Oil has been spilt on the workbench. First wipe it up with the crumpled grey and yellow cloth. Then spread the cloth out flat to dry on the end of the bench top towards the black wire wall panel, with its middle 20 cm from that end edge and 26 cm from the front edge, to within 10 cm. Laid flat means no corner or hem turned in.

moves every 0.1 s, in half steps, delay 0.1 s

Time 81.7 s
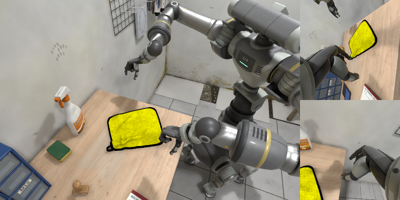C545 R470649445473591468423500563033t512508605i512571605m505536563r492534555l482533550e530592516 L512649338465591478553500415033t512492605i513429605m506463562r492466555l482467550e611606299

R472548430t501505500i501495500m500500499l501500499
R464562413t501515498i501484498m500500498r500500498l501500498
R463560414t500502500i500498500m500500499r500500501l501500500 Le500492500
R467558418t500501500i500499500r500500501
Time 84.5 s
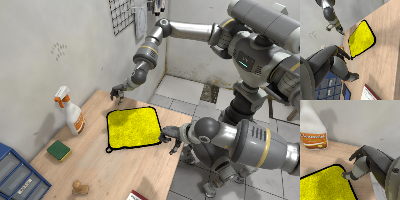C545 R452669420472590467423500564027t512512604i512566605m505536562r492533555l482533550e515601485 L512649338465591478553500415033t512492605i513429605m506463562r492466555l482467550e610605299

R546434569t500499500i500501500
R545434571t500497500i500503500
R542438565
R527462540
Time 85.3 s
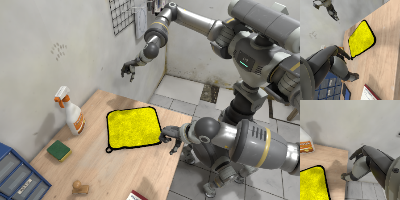C545 R466649440473591467423500564032t512508604i512570605m505536562r492533555l482533550e526591510 L512649338465591478553500415033t512492605i513429605m506463562r492466555l482467550e610605299

R500498500
hold
hold
hold
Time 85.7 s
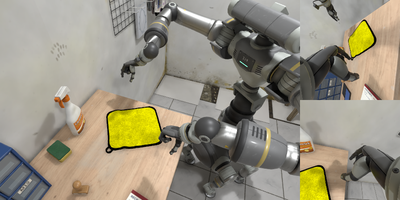C545 R466649440473591467423500564032t512508604i512570605m505536562r492533555l482533550e526591510 L512649338465591478553500415033t512492605i513429605m506463562r492466555l482467550e610605299

hold
hold
hold
hold
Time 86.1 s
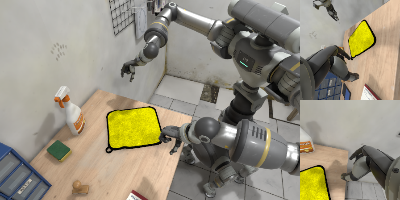C545 R466649440473591467423500564032t512508604i512570605m505536562r492533555l482533550e526591510 L512649338465591478553500415033t512492605i513429605m506463562r492466555l482467550e610605299

hold
hold
hold
hold
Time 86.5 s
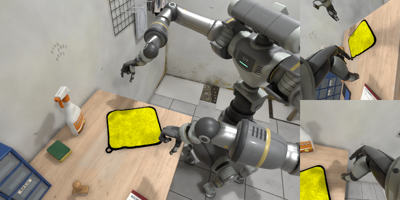C545 R466649440473591467423500564032t512508604i512570605m505536562r492533555l482533550e526591510 L512649338465591478553500415033t512492605i513429605m506463562r492466555l482467550e610605299

done
